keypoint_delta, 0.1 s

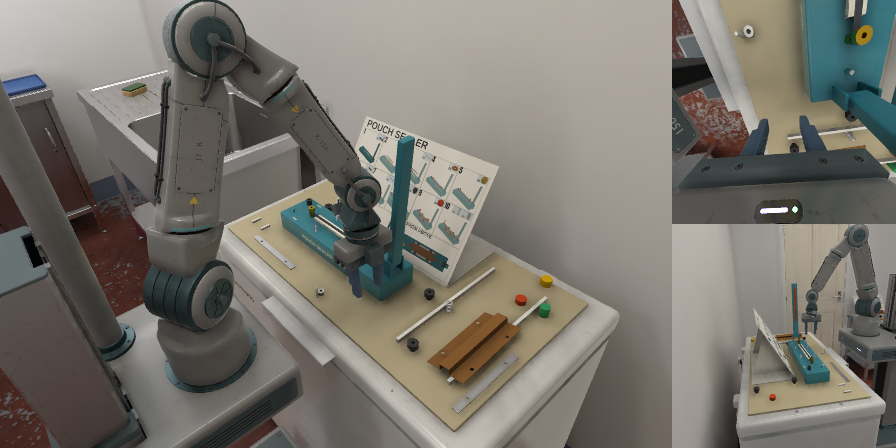R 24 661 703, 6 100 -7, 82 -1 57, 44. Base. Camera 764, -4 58 81, 100 6 0

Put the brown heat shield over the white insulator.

R529504472518498482488503513 B500500500
